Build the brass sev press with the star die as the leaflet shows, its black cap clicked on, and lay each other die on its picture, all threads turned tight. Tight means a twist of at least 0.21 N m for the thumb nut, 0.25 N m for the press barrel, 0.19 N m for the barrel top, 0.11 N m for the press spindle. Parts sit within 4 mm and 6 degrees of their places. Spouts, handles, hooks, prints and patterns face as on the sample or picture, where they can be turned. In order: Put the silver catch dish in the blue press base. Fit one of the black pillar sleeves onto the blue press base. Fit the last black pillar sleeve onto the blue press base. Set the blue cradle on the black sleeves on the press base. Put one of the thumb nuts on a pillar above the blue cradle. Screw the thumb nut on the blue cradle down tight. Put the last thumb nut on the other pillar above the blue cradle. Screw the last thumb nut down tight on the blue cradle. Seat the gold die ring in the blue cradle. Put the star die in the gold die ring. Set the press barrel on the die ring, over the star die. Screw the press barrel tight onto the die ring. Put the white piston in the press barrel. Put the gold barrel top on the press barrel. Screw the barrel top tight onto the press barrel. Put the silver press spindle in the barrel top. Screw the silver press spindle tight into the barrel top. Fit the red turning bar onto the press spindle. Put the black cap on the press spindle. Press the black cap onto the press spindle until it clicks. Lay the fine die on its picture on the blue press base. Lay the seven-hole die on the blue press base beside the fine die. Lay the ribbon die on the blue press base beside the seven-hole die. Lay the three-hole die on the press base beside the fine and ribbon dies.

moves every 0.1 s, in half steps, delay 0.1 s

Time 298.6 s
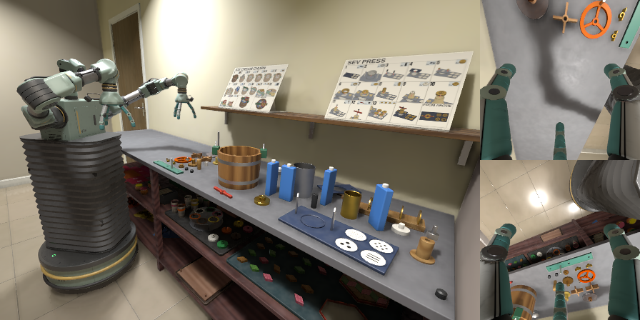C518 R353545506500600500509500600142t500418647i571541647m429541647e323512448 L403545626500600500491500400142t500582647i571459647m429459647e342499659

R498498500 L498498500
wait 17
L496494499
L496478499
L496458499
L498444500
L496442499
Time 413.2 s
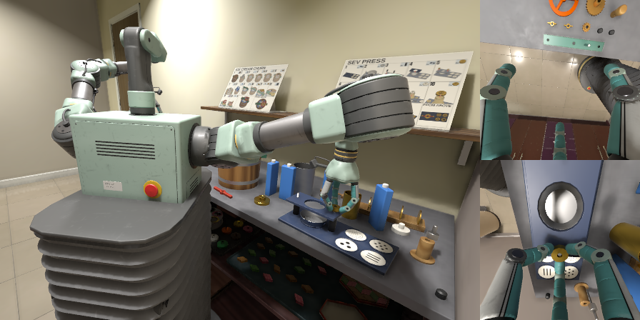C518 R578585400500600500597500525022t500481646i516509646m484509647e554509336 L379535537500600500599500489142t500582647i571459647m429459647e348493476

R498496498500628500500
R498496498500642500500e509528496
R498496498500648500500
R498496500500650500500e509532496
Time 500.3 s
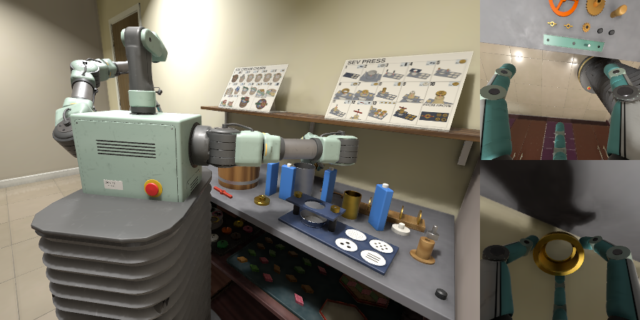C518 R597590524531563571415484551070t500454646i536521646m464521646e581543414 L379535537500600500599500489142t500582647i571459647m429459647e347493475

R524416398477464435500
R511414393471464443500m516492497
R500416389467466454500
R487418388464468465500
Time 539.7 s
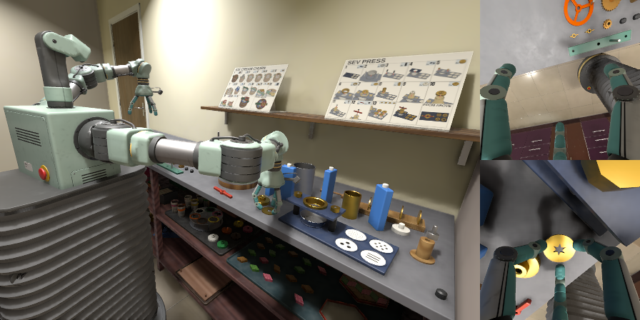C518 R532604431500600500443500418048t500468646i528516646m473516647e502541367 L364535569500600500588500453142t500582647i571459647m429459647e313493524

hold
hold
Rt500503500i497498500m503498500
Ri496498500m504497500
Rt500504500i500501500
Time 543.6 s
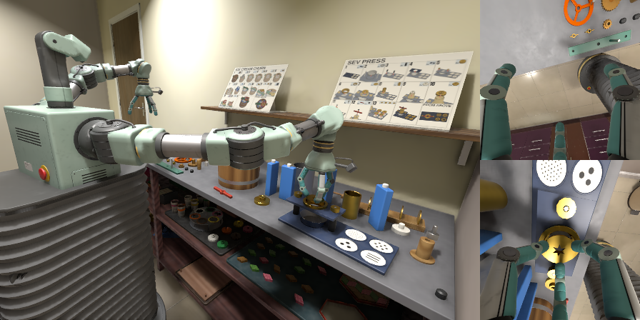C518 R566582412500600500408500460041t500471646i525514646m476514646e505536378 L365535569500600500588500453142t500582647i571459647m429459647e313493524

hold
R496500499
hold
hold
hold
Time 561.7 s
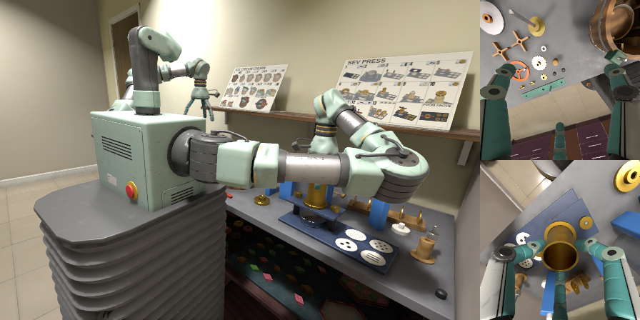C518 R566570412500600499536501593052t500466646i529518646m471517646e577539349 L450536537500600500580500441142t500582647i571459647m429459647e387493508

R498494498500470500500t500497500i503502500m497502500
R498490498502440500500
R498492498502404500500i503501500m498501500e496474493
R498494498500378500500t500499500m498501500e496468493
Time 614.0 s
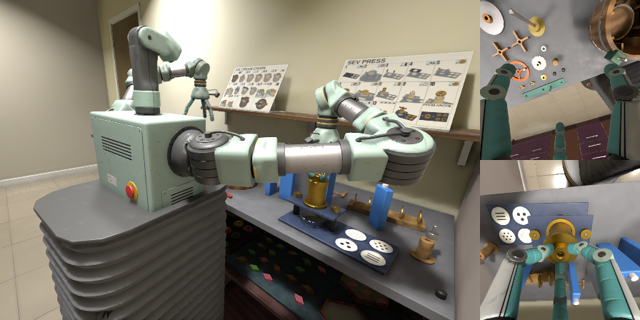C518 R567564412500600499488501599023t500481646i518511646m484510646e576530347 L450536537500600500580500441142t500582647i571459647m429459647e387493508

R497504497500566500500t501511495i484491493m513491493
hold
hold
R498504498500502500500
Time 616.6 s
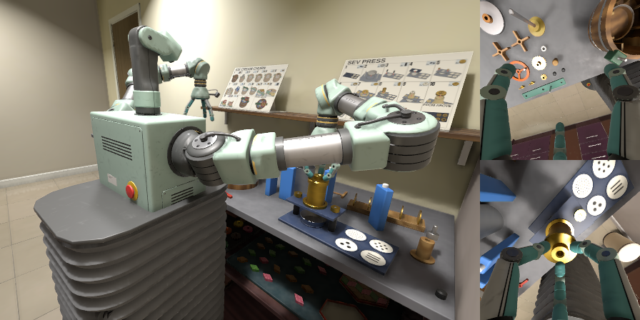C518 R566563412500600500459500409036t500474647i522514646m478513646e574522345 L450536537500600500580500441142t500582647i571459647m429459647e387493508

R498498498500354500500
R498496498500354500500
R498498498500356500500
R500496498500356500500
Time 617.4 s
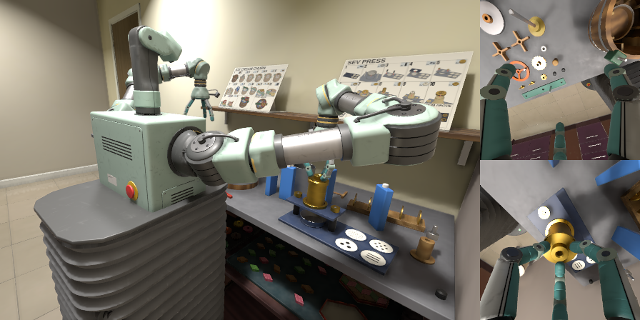C518 R566563412500600500597500474036t500474647i522514646m478513646e573519343 L450536537500600500580500441142t500582647i571459647m429459647e387493508

R498498498500374500500
R498498500500398500500
R498496500500436500500
R498496498500468500500
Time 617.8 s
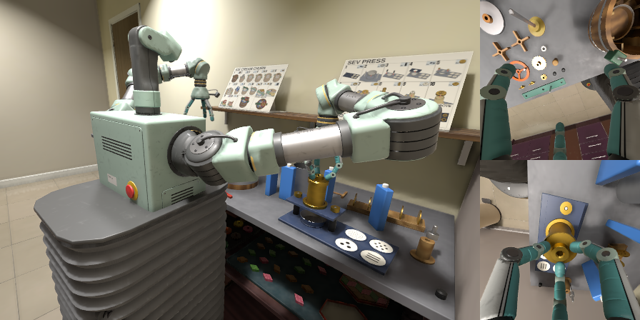C518 R566563412500600500587500549036t500474647i522514646m478513646e572517343 L450536537500600500580500441142t500582647i571459647m429459647e387493508

hold
R498498498
hold
Rt500505500i497498500m503498500
Rt500506500i497497500m504498500
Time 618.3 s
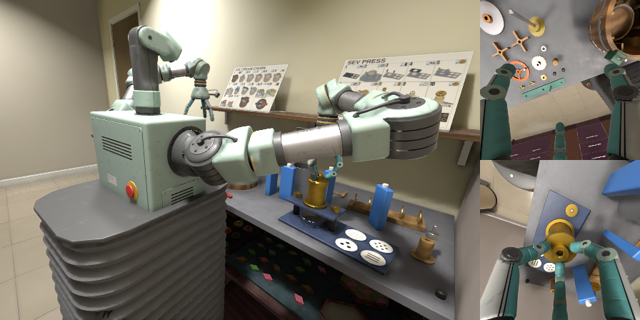C518 R566563412500600500579500561036t500474647i522514646m478513646e572516343 L450536537500600500580500441142t500582647i571459647m429459647e387493508

Rt500506500i496497500m504498500
Rt500506500i496497500m504498500
Rt500501499i496498500m504498500
Rt500500499i499499500m500499500
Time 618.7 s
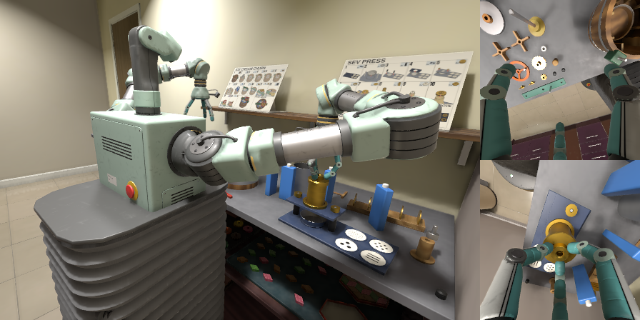C518 R566563412500600500580500561026t500480648i518511647m481511647e572516343 L450536537500600500580500441142t500582647i571459647m429459647e387493508

Rt500506497i495497497m506496497
Rt500512495i489494494m511493494
R498498498500504500500t500515494i485492492m515491492
R498502498500530500500i486492493
R498508498500560500500
R500508498500598500500
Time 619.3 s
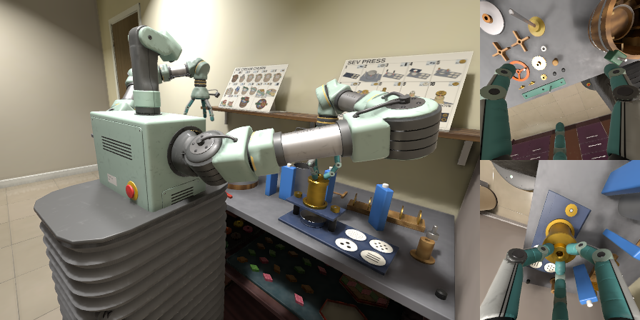C518 R566563412500600500582500557023t500481646i517510646m483511646e572517343 L450536537500600500580500441142t500582647i571459647m429459647e387493508

R500508498500624500500
R500508498500640500500
R500508498500644500500e503510503
R500506498500646500500
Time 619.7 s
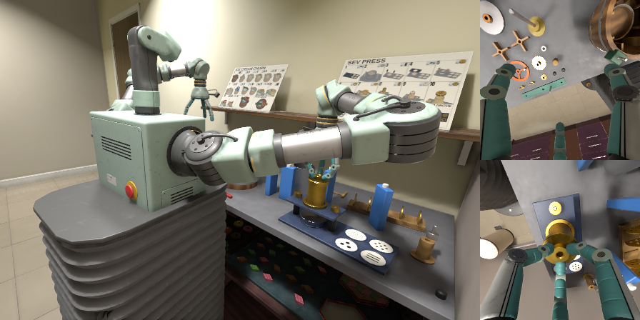C518 R566564412500600500600500496023t500481646i517510646m483511646e573519343 L450536537500600500580500441142t500582647i571459647m429459647e387493508

R500506498500646500500
R500506498500648500500t500512495i487491493m513489493
R500508498500648500500
R500508498500648500500
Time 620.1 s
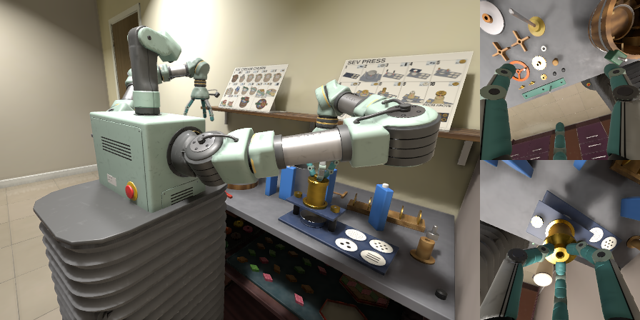C518 R566564412500600500562500421023t500481646i517510646m484511646e573520344 L450536537500600500580500441142t500582647i571459647m429459647e388493508

R500508498500646500500
R500506498500646500500
R500506498500646500500
R500506498500648500500e504510507
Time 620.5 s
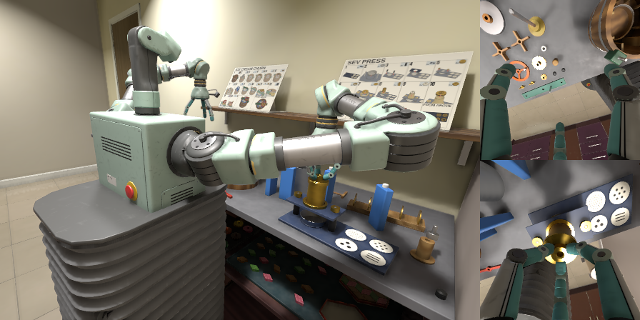C518 R566564412501600500480501402023t500481646i517510646m484511646e574522344 L450536537500600500580500441142t500582647i571459647m429459647e388493508

R498508498500648502500
R498506498500646502500m512488493
R500506498500646502500
R500506498498646500500
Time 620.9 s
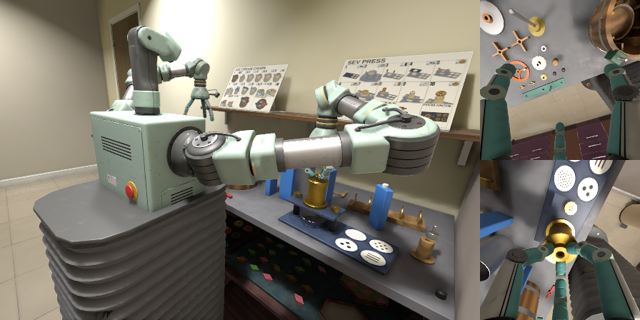C518 R566564412500600501412501452023t500481646i517509646m484511646e574524345 L450536537500600500580500441142t500582647i571459647m429459647e388493508

R500508498498648500500
R500508498498648500500
R500506498500646502500
R500506498500646502500e503514505
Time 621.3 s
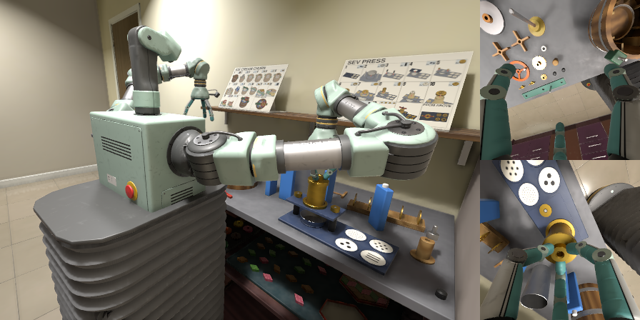C518 R566564412501600500407501536023t500481646i517509645m484510646e575527346 L450536537500600500580500441142t500582647i571459647m429459647e387493508

R500506498500646502500
R500508498498648500500
R498506498498644500500
R498506498500628500500
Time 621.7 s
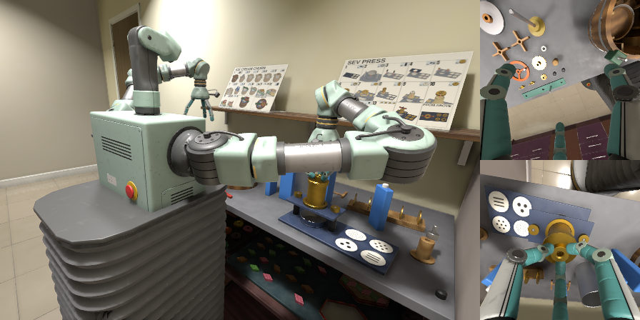C518 R566564412500600500467500594023t500481646i517509645m484510646e575529347 L450536537500600500580500441142t500582647i571459647m429459647e387493508

R500506498500604500500
R500506498500566500500i487493494m511488493
hold
hold
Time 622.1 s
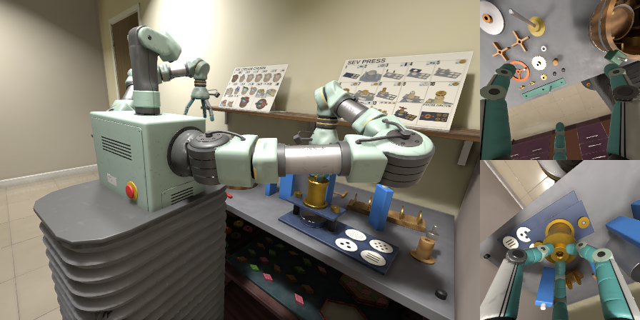C518 R566564412500600500531500595023t500481646i517510645m483510646e576531348 L450536537500600500580500441142t500582647i571459647m429459647e387493508

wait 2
R498502498t500507498i493496498m506494497
R498498498500496500500t500501500i499500500m501500500
R498496498500472500500t500498500i501501500m499501500
R500496498500440500500t500497500i502501500m498501500
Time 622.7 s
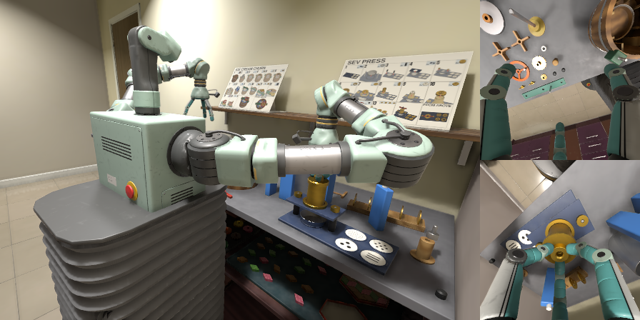C518 R566564412500600500535500594024t500480647i517510646m482510646e576531348 L450536537500600500580500441142t500582647i571459647m429459647e387493508

R500496498500402500500t500496500i503501500m497501500
R500496498500376500500i504501500m497502500
R498496498500362500500m498501500
R498496498500356500500t500498499
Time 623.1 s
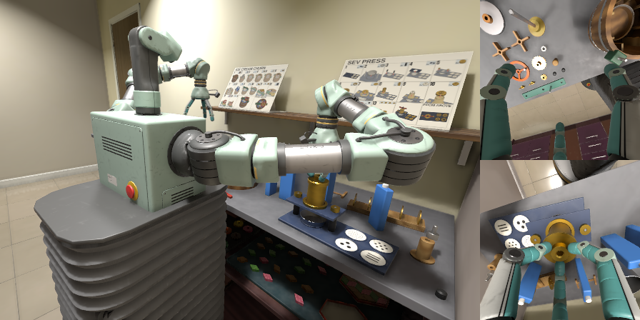C518 R566564412500600500487500599031t500476647i520512646m479512646e576529347 L450536537500600500580500441142t500582647i571459647m429459647e387493508

R498496498500354500500m499501500
R498496498500354500500i501500500
R498498498500354500500t500499500m499501500
R498498498500354500500
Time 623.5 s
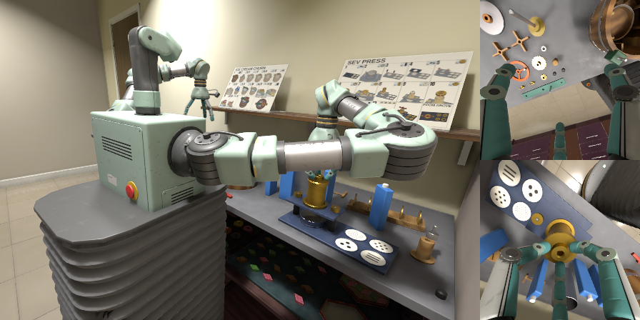C518 R566564412500600500416500555035t500474646i522513646m478513646e575527346 L450536537500600500580500441142t500582647i571459647m429459647e387493508

R498498498500354500500
R498496498500354500500
R498498498500354500500e495480497
R498496500500354500500
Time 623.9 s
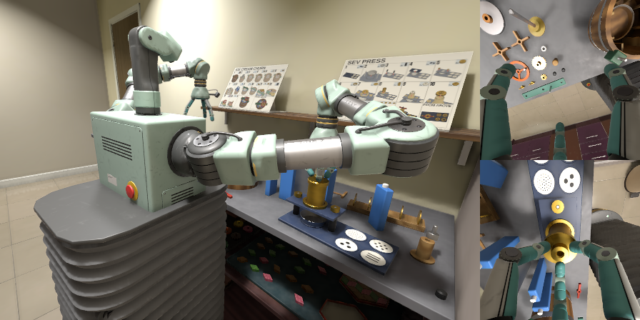C518 R566564412500600500404500471036t500474646i522513646m478513646e574525345 L450536537500600500580500441142t500582647i571459647m429459647e387493508

R498498500500354500500
R498496498500354500500
R500498498500354500500
R498498498500354500500
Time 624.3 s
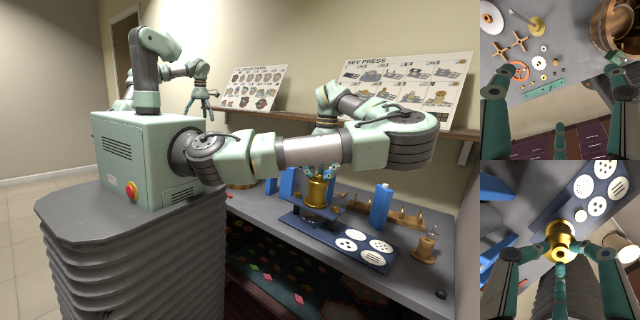C518 R566564412500600500460500408036t500474646i522513646m478513646e574522344 L450536537500600500580500441142t500582647i571459647m429459647e387493508

R498498498500354500500
R498498498500354500500
R498496498500354500500
R498496498500354502500
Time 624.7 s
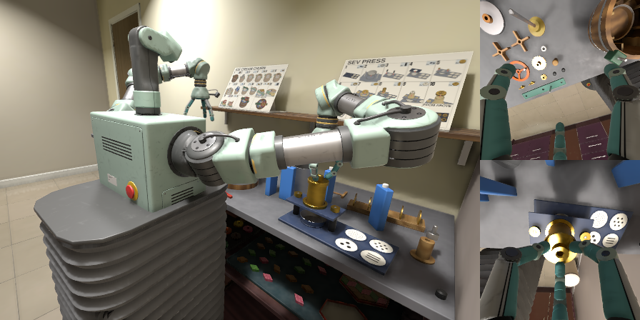C518 R566564412500600500535500406036t500474646i522513646m478513646e573520344 L450536537500600500580500441142t500582647i571459647m429459647e387493508

R498496498500354502500
R500498498500354500500
R500498498502354500500e496484499
R498498498500358500500
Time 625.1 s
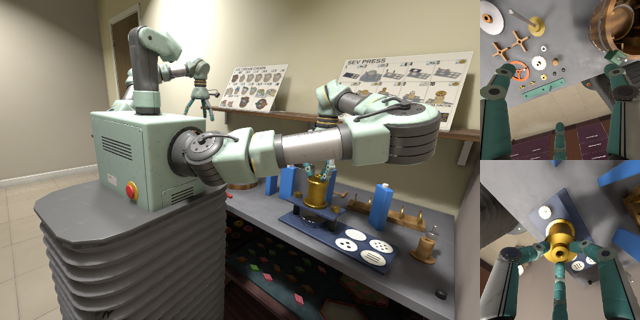C518 R566564412500600500594500466036t500474646i522513646m478513646e573519343 L450536537500600500580500441142t500582647i571459647m429459647e387493508

R498496498500374500500
R498498498500398500500
R498498500500436500500
R498498500500468500500
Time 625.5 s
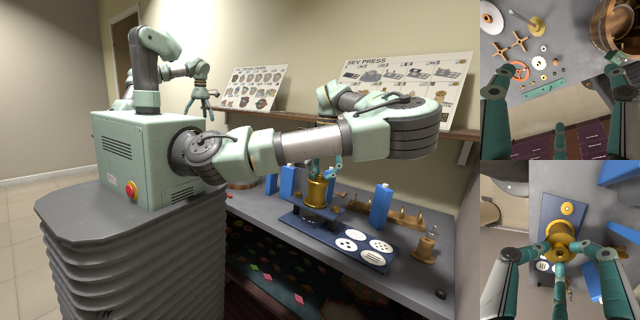C518 R566564412500600500586500551036t500474646i522513646m478513646e572516343 L450536537500600500580500441142t500582647i571459647m429459647e387493508

hold
hold
hold
Rt500503500i498499500m503498500
Rt500504500i497498500m504498500
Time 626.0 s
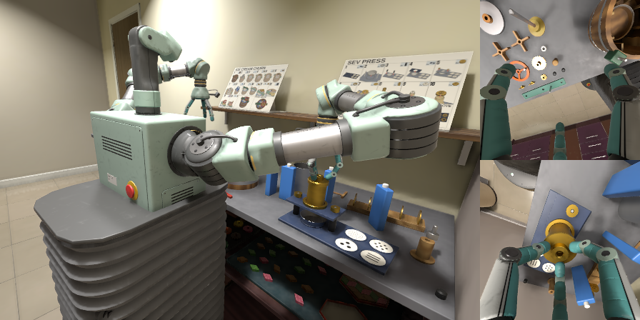C518 R566564412500600500578500563036t500474646i522513646m478513646e572516343 L450536537500600500580500441142t500582647i571459647m429459647e387493508

Rt500504500
Rt500504500i497498500m504498500
Rt500504500i497498500m504498500
Rt500502500i497498500m504498500
Rt500501500i500501500m501499500
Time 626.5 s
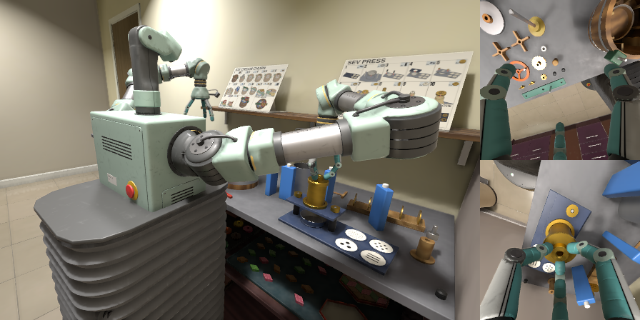C518 R566564412500600500578500563026t500479647i518510646m482511647e572516343 L450536537500600500580500441142t500582647i571459647m429459647e387493508

Rt500505498i494497498m506496497
Rt500510496i489494495m512493494
Rt500512494i485492492m515491491
R498498498500504500500
R500504498500530500500t500511495i487493493m514491492
R500508498500560500500
R498508498500598500500
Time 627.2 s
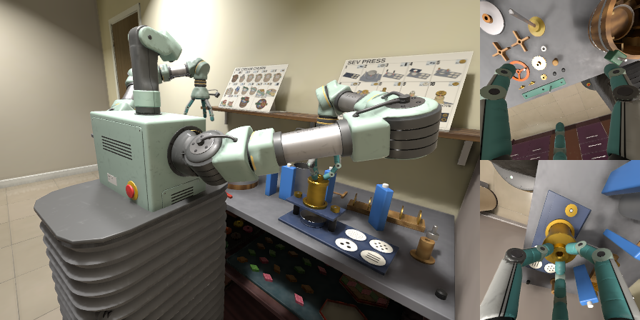C518 R566564412500600500583500555023t500480646i517509645m484510646e572516343 L450536537500600500580500441142t500582647i571459647m429459647e387493508

R498508498500624500500m513491493
R498506498500640500500
R500506498500646500500
R500506498500646500500e503510503
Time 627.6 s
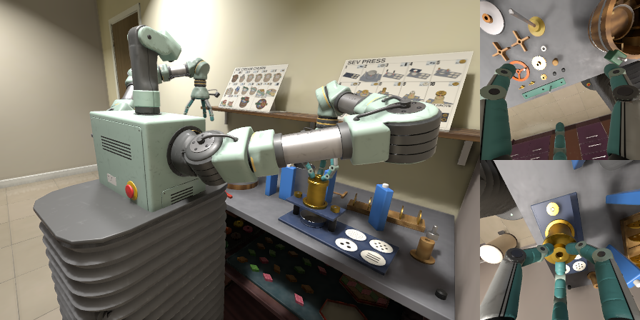C518 R566564412500600500599500487023t500481646i517509645m484510646e572518343 L450536537500600500580500441142t500582647i571459647m429459647e387493508

R498506498500648500500
R498506498500648500500
R498506498500648500500
R500506498500646500500
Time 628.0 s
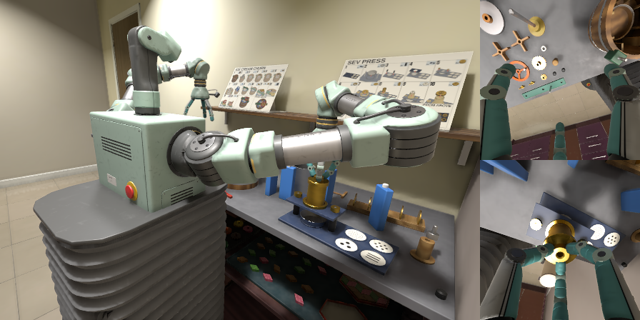C518 R566564412500600500554500416023t500481645i518509645m484511646e573520344 L450536537500600500580500441142t500582647i571459647m429459647e388493508

R500506498500646502500i486494494m513489493
R500506498500648502500
R498506498500648500500
R498506498498648500500e504508507
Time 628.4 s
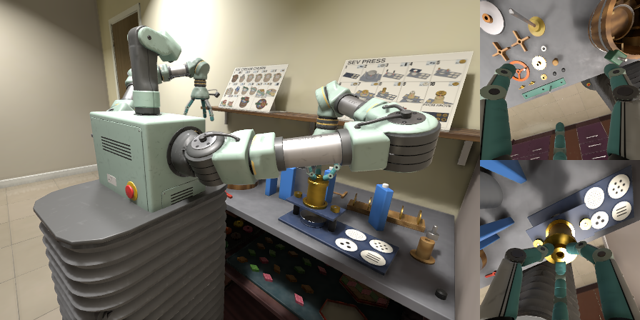C518 R566564412500600501471501404023t500481646i518509645m484511646e574522344 L450536537500600500580500441142t500582647i571459647m429459647e388493508

R498506498498646500500
R498506498500648500500
R498506498500648500500i485495494
R498506498500648500500
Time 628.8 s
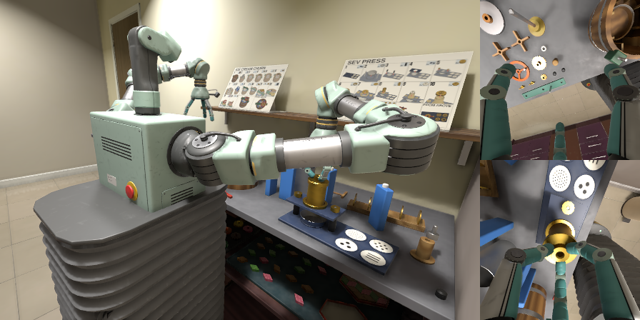C518 R566564412501600500408501461023t500481646i518509645m484510646e574524345 L450536537500600500580500441142t500582647i571459647m429459647e388493508

R498506498500646502500
R498506500500646502500
R498506500500648500500
R498506500498648500500
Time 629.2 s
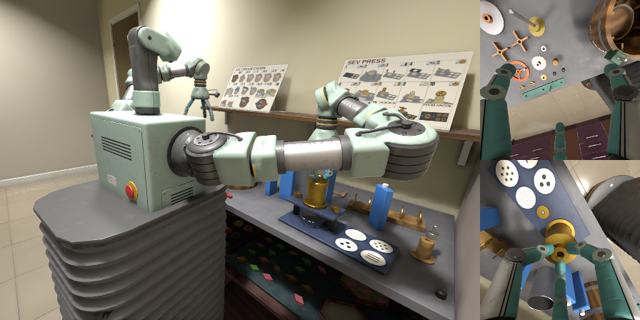C518 R566564412500600500411500545023t500481646i517509645m484510646e575526345 L450536537500600500580500441142t500582647i571459647m429459647e388493508

R500506500498648500500e504512509
R500506500500646502500
R500506498500644500500
R500506498500628500500
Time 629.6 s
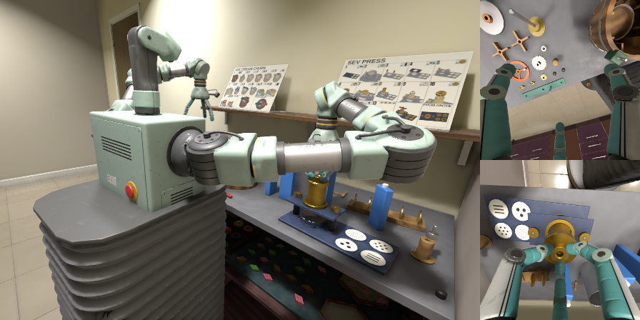C518 R566565412500600500477500597023t500480646i517509645m484510646e575528346 L450536537500600500580500441142t500582647i571459647m429459647e388493508

R500506498500604500500
R500506498500566500500
hold
hold
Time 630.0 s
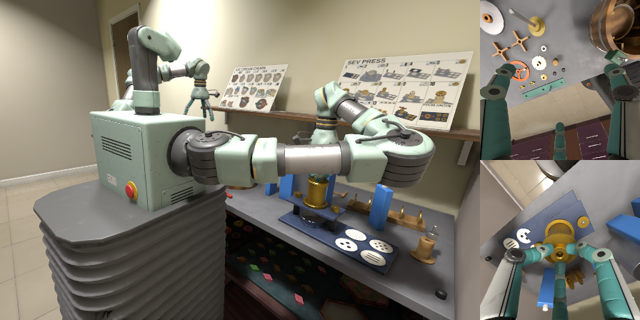C518 R566565412500600500533500594023t500480646i517509645m483510646e576531347 L450536537500600500580500441142t500582647i571459647m429459647e387493508

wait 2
R498502498t500505498i493498497m507495497
R498496498500496502500t500499500i499500500m501500500
R498496498500472502500t500498500i501501500m499501500
R500494498500442500500t500498500i502501500m498501500
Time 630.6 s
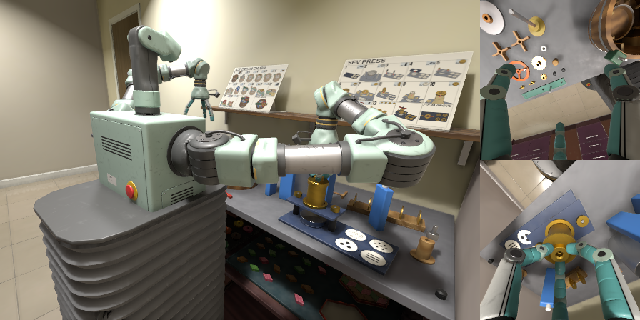C518 R566564412500600500534500594025t500479646i518510646m482510646e576531347 L450536537500600500580500441142t500582647i571459647m429459647e387493508

R500496498500404500500t500497500i503502500m497502500
R500496498500378500500
R498496498500364500500
R498496498500358500500t500499500i502501500m498501500
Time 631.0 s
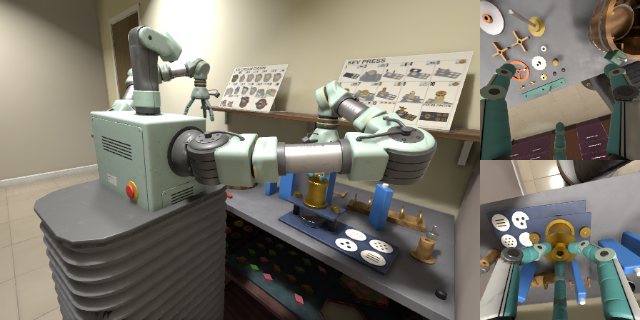C518 R566564412499600500478500597032t500476646i520512646m479512646e575529347 L450536537500600500580500441142t500582647i571459647m429459647e387493508

R498498498500358500500t500498500
R498498500500356498500i502501500
R498498500500356500500i501501501
R498496498500356500500
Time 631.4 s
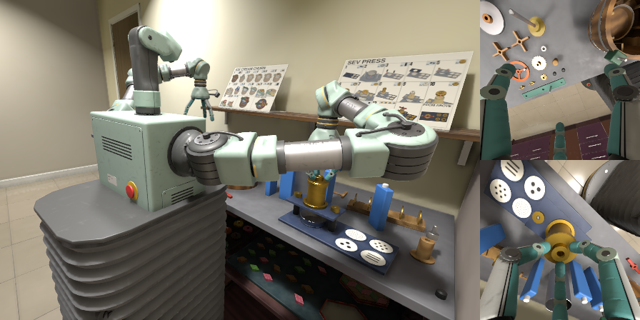C518 R566564412500600500412500547035t500474646i522513646m478513646e575527346 L450536537500600500580500441142t500582647i571459647m429459647e387493508

R498496498500358500500e496480499
R498496498502358500500m499500500
R498498498502356500500
R498498498500356500500
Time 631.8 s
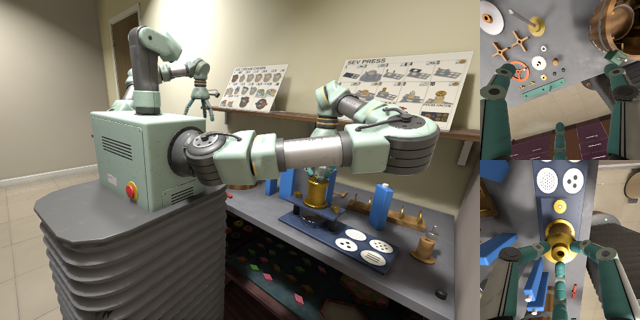C518 R566564412500600500406500465036t500474646i523513647m478513646e574524345 L450536537500600500580500441142t500582647i571459647m429459647e387493508

R498498498500356500500
R498498498500356500500
R498498498500356500500
R498496498502358500500
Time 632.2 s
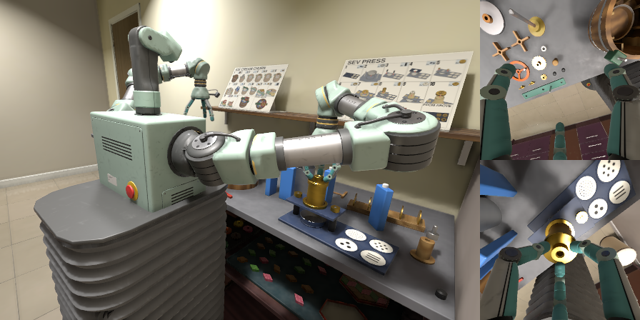C518 R566564412500600500466500406036t500474646i523513647m477513646e574522344 L450536537500600500580500441142t500582647i571459647m429459647e387493508

R498496498502358500500
R500496498500358500500e496482499
R500498498500356500500
R498498500500360500500
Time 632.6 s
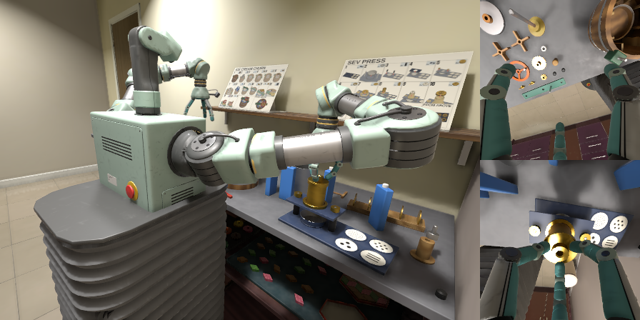C518 R566564412500600500548500412036t500474646i523513647m477513646e573520343 L450536537500600500580500441142t500582647i571459647m429459647e387493508

R498498500500376500500
R498496498500398500500
R498498498500436500500
hold
